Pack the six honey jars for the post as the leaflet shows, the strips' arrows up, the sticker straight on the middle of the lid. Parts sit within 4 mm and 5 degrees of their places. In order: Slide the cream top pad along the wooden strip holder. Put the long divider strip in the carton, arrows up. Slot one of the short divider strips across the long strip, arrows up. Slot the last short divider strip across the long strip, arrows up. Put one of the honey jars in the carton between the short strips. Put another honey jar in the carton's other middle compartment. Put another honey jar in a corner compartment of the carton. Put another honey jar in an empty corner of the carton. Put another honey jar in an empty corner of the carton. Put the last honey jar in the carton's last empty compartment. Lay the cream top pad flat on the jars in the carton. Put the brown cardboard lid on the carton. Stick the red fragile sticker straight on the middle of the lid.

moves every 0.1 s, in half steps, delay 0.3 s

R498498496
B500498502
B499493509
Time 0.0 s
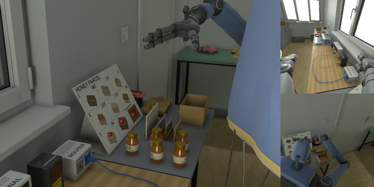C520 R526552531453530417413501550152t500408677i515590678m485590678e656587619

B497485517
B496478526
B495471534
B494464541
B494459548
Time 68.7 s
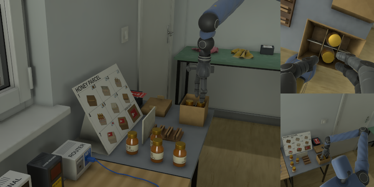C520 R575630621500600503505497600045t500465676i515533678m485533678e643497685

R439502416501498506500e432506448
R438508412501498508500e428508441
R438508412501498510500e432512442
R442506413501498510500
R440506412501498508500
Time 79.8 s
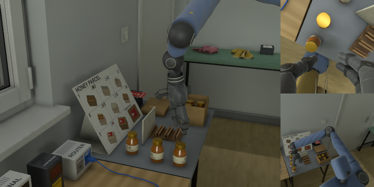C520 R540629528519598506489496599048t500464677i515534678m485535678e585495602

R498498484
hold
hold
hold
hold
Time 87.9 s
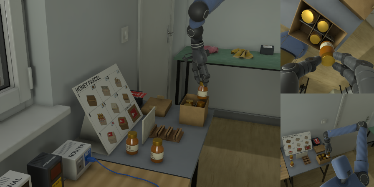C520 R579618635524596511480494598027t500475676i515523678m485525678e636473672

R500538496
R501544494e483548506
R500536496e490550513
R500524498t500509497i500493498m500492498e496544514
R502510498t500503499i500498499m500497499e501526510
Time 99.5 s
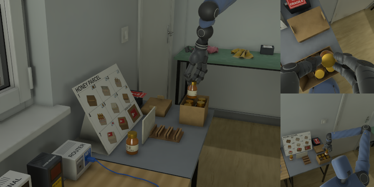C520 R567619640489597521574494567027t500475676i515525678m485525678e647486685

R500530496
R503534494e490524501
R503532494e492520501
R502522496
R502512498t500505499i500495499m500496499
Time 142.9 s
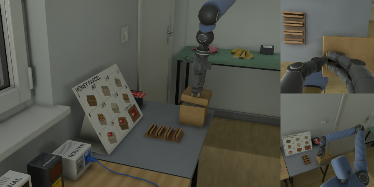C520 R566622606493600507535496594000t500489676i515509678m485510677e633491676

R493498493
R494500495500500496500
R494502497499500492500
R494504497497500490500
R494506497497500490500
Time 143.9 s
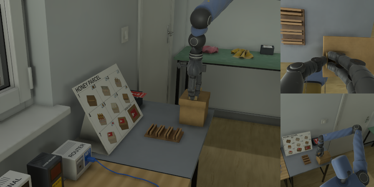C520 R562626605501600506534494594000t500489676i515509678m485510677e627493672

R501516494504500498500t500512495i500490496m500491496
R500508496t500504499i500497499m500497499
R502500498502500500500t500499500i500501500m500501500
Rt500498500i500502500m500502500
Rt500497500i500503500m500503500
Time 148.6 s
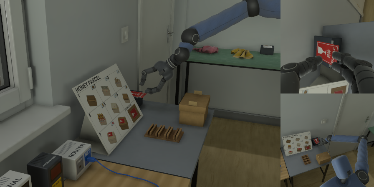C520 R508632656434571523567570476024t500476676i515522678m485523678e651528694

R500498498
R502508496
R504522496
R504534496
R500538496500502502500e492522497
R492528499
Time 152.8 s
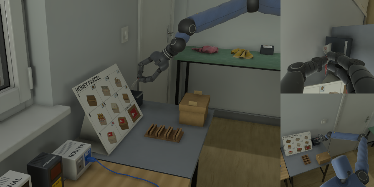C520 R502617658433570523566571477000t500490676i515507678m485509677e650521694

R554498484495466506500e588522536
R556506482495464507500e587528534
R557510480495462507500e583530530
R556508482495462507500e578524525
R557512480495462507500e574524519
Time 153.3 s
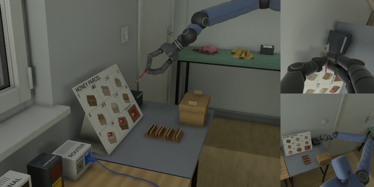C520 R514608655426567504567574493000t500490676i515507678m485509677e670519702

R556508482495462507500e567520516
R556512482495462507500e561522513
R554504484495464507500e555514512
R556508482495464507500e545512507
R555508480493462507500
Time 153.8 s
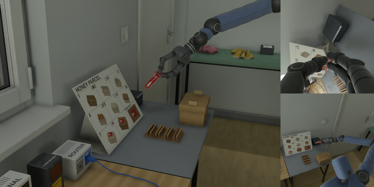C520 R529611649426562475561578513000t500490676i515507678m485509677e690524708

R555510480495462506500
R554508482495464507500
R554510482495464507500
R554510482495462506500
R552508482495462506500
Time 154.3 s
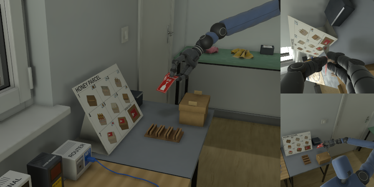C520 R544613644434556449548583529000t500490676i515507678m485509677e702526710

R553508480495462506500
R552508482495462507500e488498501
R550508482495464507500e482494498
R548508481497468506500
R540506484498474504500
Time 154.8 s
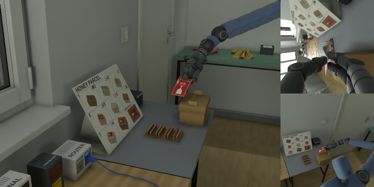C520 R560615639452550427531587539000t500490676i515507678m485509677e705528710

R527504489498480502500
R513500493500488502500
hold
R502498496
hold
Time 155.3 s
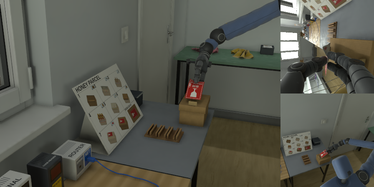C520 R571617635470545416515589543000t500490676i515507678m485509677e702526710

hold
R500504498504500498500i500493497m500496499
R500510498511500495500
R500516498519498492500
R502522496527498491500
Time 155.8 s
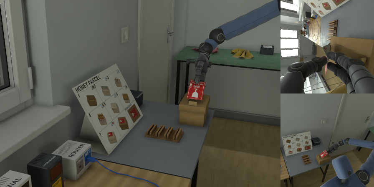C520 R572618635472546416514589543000t500490676i515507678m485509677e702525710

R501518494531500490500
R501508494531500492500
R500502498525500493500
R502500496515500496500
R500498498506500497500
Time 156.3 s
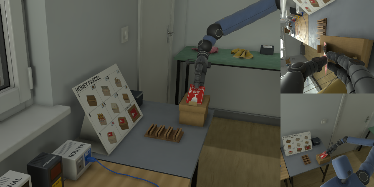C520 R572623634476564427520577561000t500490676i515507677m485509678e696519709

hold
hold
hold
hold
hold
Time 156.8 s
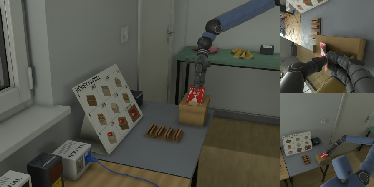C520 R572624635479572434523570568000t500490676i515507677m485509678e692514708

R502498496504500500500
R503498494510500499500
R501498492517500494500
R499500492523500491500e465488490
R499502492529500491500e463484490
R501504492531500492500
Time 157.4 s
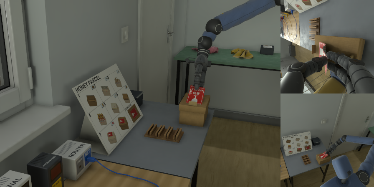C520 R572625634479574436523567570000t500490676i515507677m485509678e691513708

R501502492531500490500
R499504494531500490500
R499504492531498490500
R499504492529498489500
R499504492529500489500
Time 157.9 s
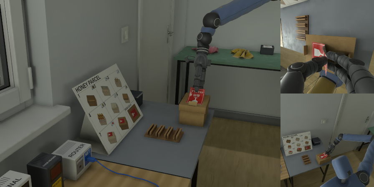C520 R572626634486589457528545584000t500490676i515507677m485509678e680506704

R499504492529500491500
R499500494523500493500
R500498496515500496500
R500498496508500499500
hold
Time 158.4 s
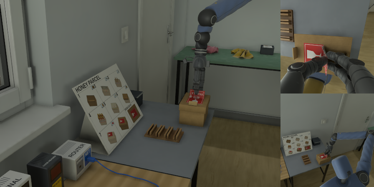C520 R572629633494598483531518593000t500490676i515507677m485509678e662497696

hold
hold
R502498500502500498500t500506498i500495498
R502498502504500498500t500502499i500498499m500499499
R502498502504500498500t500499500i500501500m500501500
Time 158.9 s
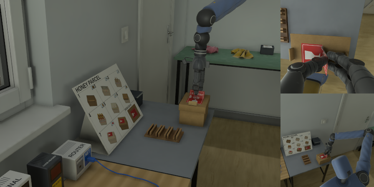C520 R571629633496599490531511594000t500490676i515507678m485509678e657495693

R502496502506500499500e487490490
R502494502512500497500t500498500i500502500m500501500
R502494500517500494500t500500499i500500499m500499500
R500494498517500494500t500495500i500506500m500505500
R500494498517500494500t500495500i500507499m500504499
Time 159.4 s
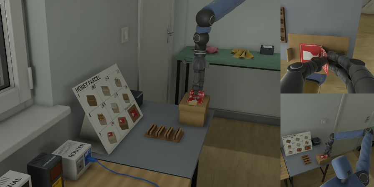C520 R572629634498600493531507595000t500489676i515508678m485511678e655493691

R504492500517498496500t500485501i500516500m500513499
R504492502514500498500t500485501i500516500m500512499
Rt500491501i500515500m500508500
R502498498502500498500t500499500i500509500m500501500
Rt500503500
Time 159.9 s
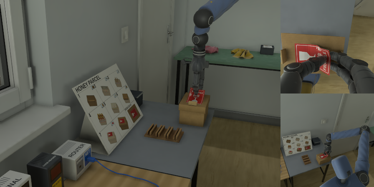C520 R572628635503600508531492595012t500481676i515515677m485517678e645488684

Rt500503500i500501501
Ri500499501
Rt500502499i500501500m500499500
Rt500505498i500497499m500496499
R500496498498500500500t500505498i500497499
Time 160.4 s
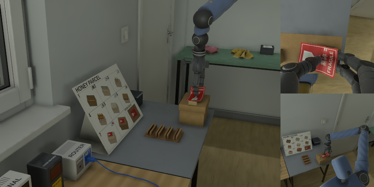C520 R572628635504599511531489594030t500475677i515531678m485523678e643488682

R502496500485500504500t500506498i500495499m500496499
R504494502473500509500t500501500i500499500m500499500
R505492507469500510500i500499500
R503490506469500510500t500501500i500499500
R502492504471500511500m500499499
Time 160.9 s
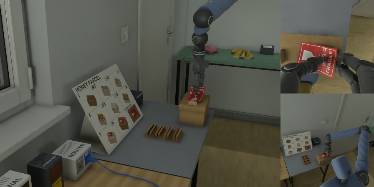C520 R572628635503600506531493595021t500480675i515527677m485520677e646489685

R502494502475500509500t500503499i500498499m500498499e564530536
R502494500485500506500i500498499m500498499
Rt500505499i500495499m500496500
Rm500496500
Rt500502500i500498500
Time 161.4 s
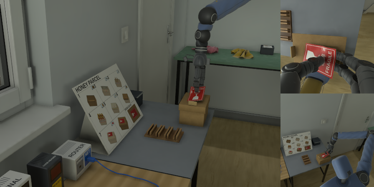C520 R573627636493598479530522593018t500482674i515526677m485519676e667497698

Rt500498502i500501501m500500501
R499494492502498504500i500501501
R496492485503498510500
R496492481504496515500t500498501m500501501
R496494481504494515500t500496501i500499501m500503501
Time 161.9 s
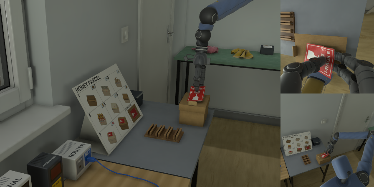C520 R573626637492597477530524592010t500486674i515522676m485515676e669497699

R496498483505496513500t500495501i500498501m500504501
R496500485503496510500
R499498490501498506500t500497500
Ri500499500
R502498498500500502500t500499500m500501500
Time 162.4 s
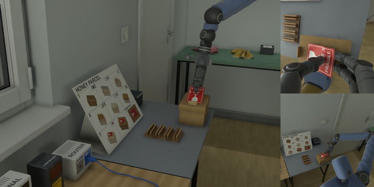C520 R571625633482596480524524594017t500481676i515522678m485518678e672498700

hold
hold
Ri500499501
R500496496500500498500
R500496500499504488500
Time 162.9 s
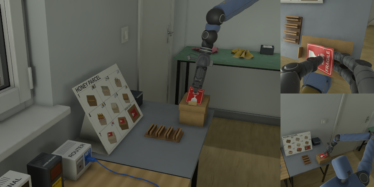C520 R571626632479596481522524595020t500478676i515520678m485520678e673499701

R499498506498508480500
R500504504505508478500
R502508502510506483500
R502504498509502491500i500501499
R502498498504500496500
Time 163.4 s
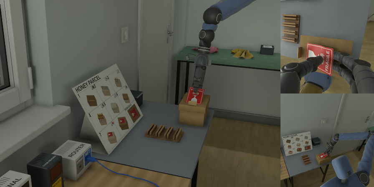C520 R571626633486597480527523594020t500478676i515520679m485520678e669498699

R502496498
hold
hold
hold
R500498496
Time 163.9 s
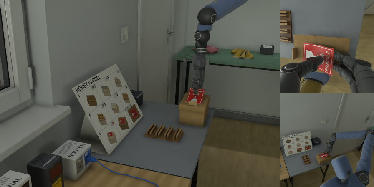C520 R571627634494599485531516594020t500478676i515520678m485520678e662496695

R500498496
R500498496
hold
hold
R502500498502496498500
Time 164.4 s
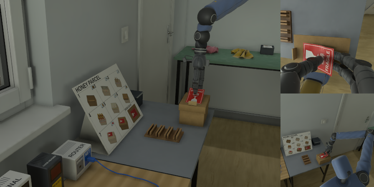C520 R571627633494599485531516594020t500478676i515520678m485520678e661496695

R502504500504494498500
R500508498510496497500e474488485
R500508498517498496500
R501508494519500494500
R501508494517500494500
R500502496510500497500i500500501
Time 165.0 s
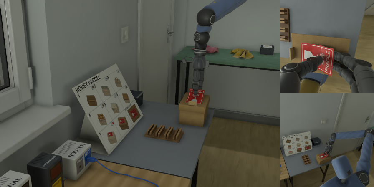C520 R571629634496599489528512595020t500478676i515521678m485520678e657494693

hold
hold
hold
R500498496
hold
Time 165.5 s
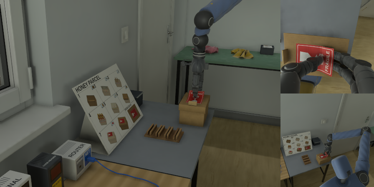C520 R571631634499600500529500596020t500478676i515521679m485521678e649492688

R498502496502500498500i500500499e494516501
R499504494506500499500e486522498
R501506494508500499500e484520496
R501504494508500499500e483520494
R500502496506500499500e488516497
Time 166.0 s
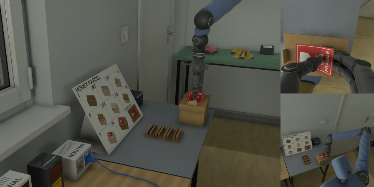C520 R571631633500600501528500596020t500478676i515520679m485521678e648493687

hold
hold
hold
R502500500t500497501i500503500m500502500
R502500502502500498500t500496501
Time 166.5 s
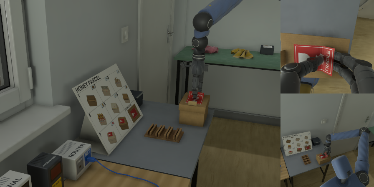C520 R571633633501600506529494596020t500478676i515521678m485521678e645496686

Rt500496501i500504500m500502500
R502500500t500496501i500505501
Rt500495501i500505501
Ri500505501
R502500498502500500500t500492501i500509501m500503500
R502498498506500499500i500507501
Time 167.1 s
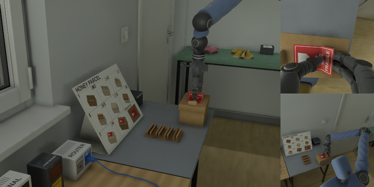C520 R571632633501600506528494596022t500477676i515521677m485523678e645496686

R502498498508500499500t500493502i500502500
Ri500498500
R502500498502500498500
Rt500496501
hold
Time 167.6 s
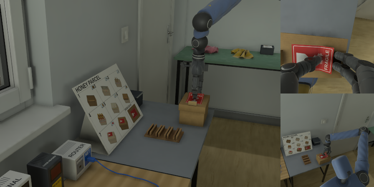C520 R571632634502600509528491595032t500472676i515528678m485525678e643495685

hold
R502498496500502500500t500498501
R503494490496504500500
R498494482494504501500t500499500
R495496475492502501500t500502499
R497502477490502503500t500503499
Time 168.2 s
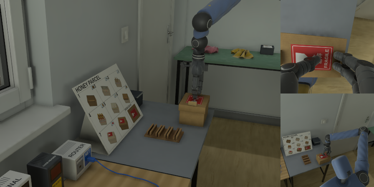C520 R571632634502600509529490595033t500470677i515526678m485526678e643495685

R498506486489500505500
R497504488492500503500t500502500
R496502481t500501500
R493502471498500502500
R490500467
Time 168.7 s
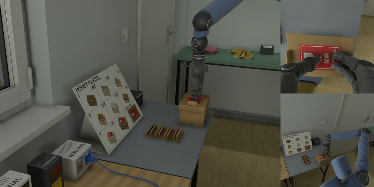C520 R570633629500600501531499595031t500472677i515526678m485526678e646498687

R492500467
R493498471
R496490479i500499500
R499484488
R501484494
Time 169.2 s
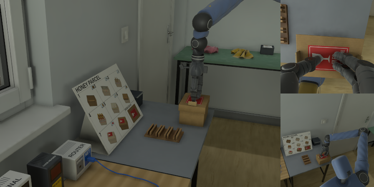C520 R568633623499600499531501595031t500473677i515526678m485526678e642499685

hold
hold
hold
R500486496
R502472498t500496500i500504500m500504500e506486501
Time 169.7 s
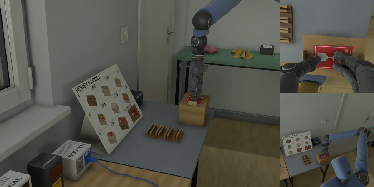C520 R567631620499600499531501595031t500473677i515526678m485526678e641498685

R508452501498500504500t500488500i500513500m500512500e527474511
R515440506495500507500t500480500i500520500m500520500
R529448513492500515500t500475500i500525500m500525500
R538460518489500523500t500474500i500527500m500527500
R546468519487500527500t500473500i500528500m500528500e632506564
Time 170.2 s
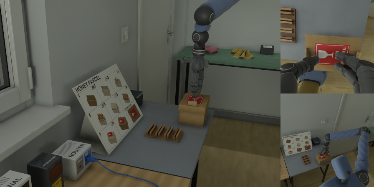C520 R568623621497600498531503595045t500465677i515533679m485533678e644494685

R546470519485500526500t500476500i500525499m500528499e636512556
R546470517485500524500t500473499i500527499m500525499
R544472519487500527500t500483500i500521499m500519499
R544474519487500527500t500490500m500512499
R544474519485500524500t500496500m500505500
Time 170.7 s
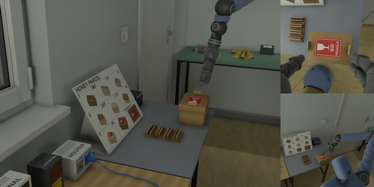C520 R579613626475596487528520594126t500425677i515573679m485575679e674493700

R544474519485500524500t500495499e655548522
R542476519487500527500t500497499e654552512
R538476517487500525500t500499500
R531482512490500517500
R517488506495500511500
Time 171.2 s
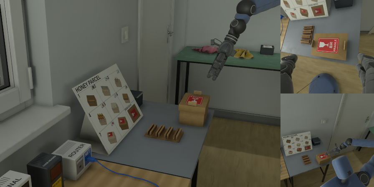C520 R590606632453585475521538590152t500408677i515591678m485591678e715505709

R506494501
hold
hold
hold
hold
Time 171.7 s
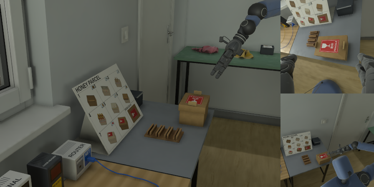C520 R595603634443577471516545588152t500408677i515591678m485591678e738515709

hold
hold
R502498498
hold
hold
hold
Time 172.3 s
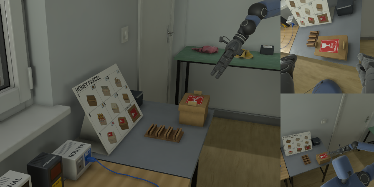C520 R595603634443577471516545588152t500408677i515591678m485591678e738515709

hold
R500496496
hold
hold
hold
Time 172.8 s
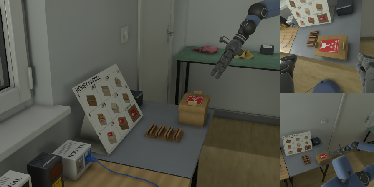C520 R596603634443577471516545588152t500408677i515591678m485591678e739515709

hold
hold
hold
hold
hold
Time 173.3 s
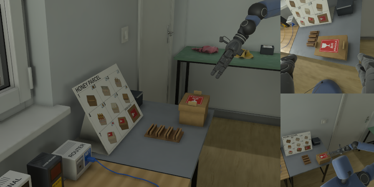C520 R596603634443577471516545588152t500408677i515591678m485591678e738515709

done
